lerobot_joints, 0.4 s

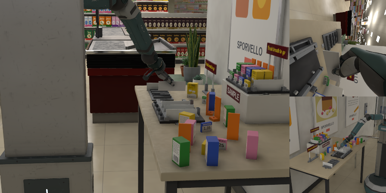R joints 40 78 64 -18 -58, 636 -504 964, 5 -70 -71, 100 5 2, 0, tips 15 40 125, 21 55 125, 4 55 126. Torso joints 859. Base. Camera -1180 -193 1348, 97 -9 -24, -9 -100 1
{"j1.pos": 39.6, "j2.pos": 78.1, "j3.pos": 63.7, "j4.pos": -17.9, "j5.pos": -58.0, "grip.pos": 0, "thumb_x.pos": 15.1, "thumb_y.pos": 39.8, "thumb_z.pos": 124.9, "index_x.pos": 21.2, "index_y.pos": 54.8, "index_z.pos": 125.3, "middle_x.pos": 3.9, "middle_y.pos": 55.0, "middle_z.pos": 125.6, "t1.pos": 858.8, "forward.pos": 0.0, "left.pos": 0.0, "turn_left.pos": 0.0}

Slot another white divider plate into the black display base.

{"j1.pos": 39.6, "j2.pos": 78.3, "j3.pos": 63.3, "j4.pos": -17.6, "j5.pos": -58.0, "grip.pos": 0, "thumb_x.pos": 16.2, "thumb_y.pos": 47.8, "thumb_z.pos": 122.4, "index_x.pos": 20.8, "index_y.pos": 50.2, "index_z.pos": 123.6, "middle_x.pos": 4.0, "middle_y.pos": 51.6, "middle_z.pos": 124.0, "t1.pos": 858.8, "forward.pos": -63.8, "left.pos": 0.0, "turn_left.pos": 0.0}
